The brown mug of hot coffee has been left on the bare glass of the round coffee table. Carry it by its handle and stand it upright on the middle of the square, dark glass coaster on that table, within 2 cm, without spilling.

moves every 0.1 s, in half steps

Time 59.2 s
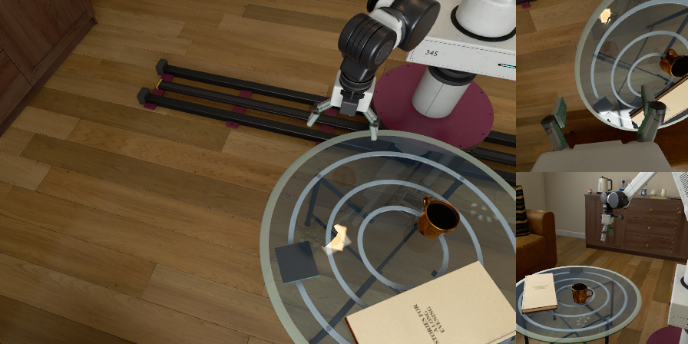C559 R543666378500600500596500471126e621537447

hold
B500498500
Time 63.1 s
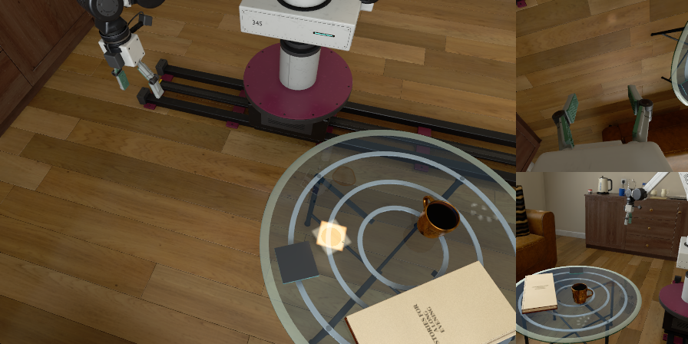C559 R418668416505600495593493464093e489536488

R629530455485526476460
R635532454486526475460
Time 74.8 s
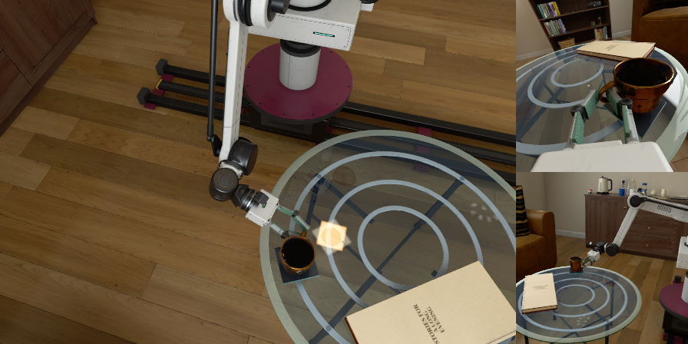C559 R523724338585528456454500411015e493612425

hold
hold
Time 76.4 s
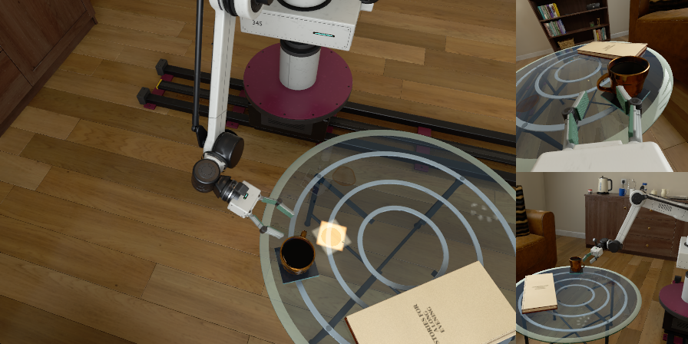C559 R509719342585528455453500412062e485607430

R457408517
R469424511
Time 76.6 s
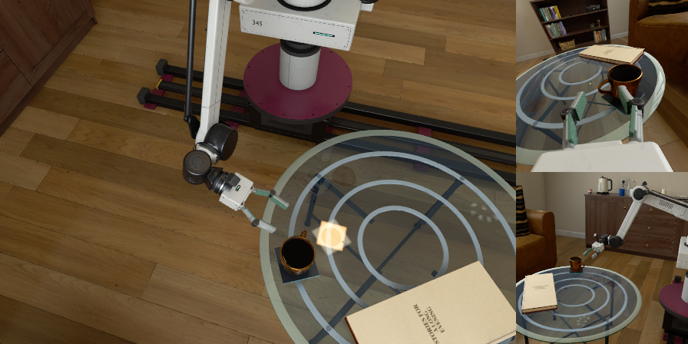C559 R505711344585528455453500412062e484600433

R482454507
hold
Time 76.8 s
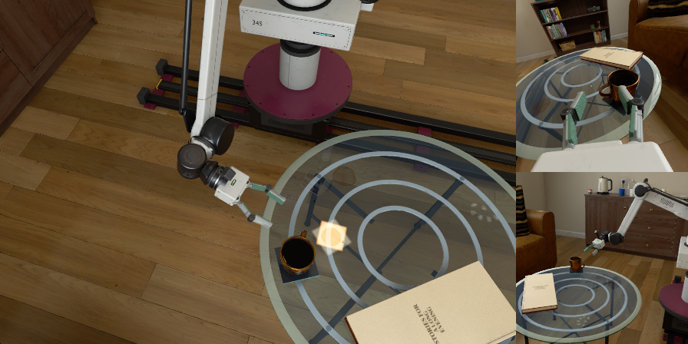C559 R503706345585528455453500412062e483595434

hold
hold
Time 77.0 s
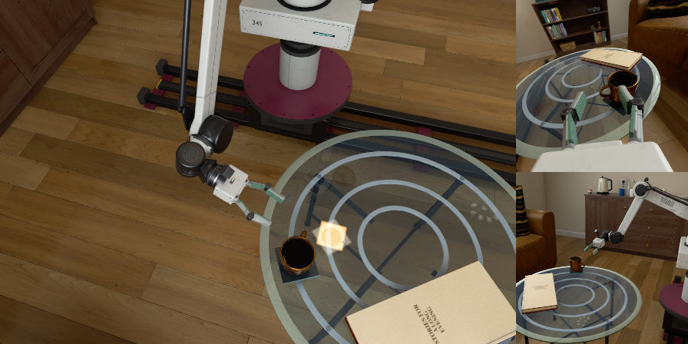C559 R503705345585528455453500412062e483595435

hold
hold
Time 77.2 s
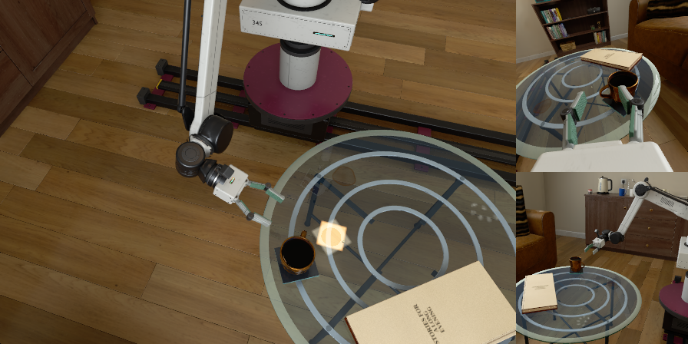C559 R503705345585528455453500412062e483595435

R500500500
hold
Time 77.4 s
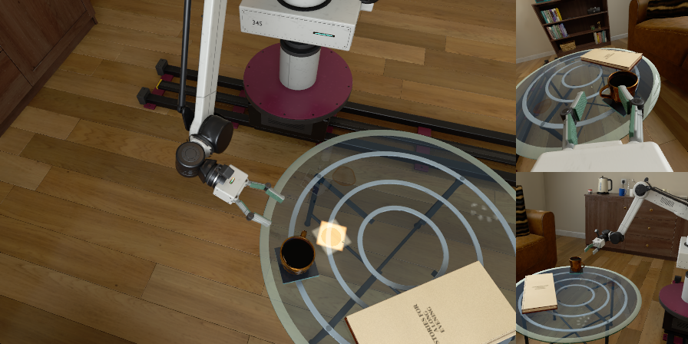C559 R503705345585528455453500412062e483595435

hold
hold
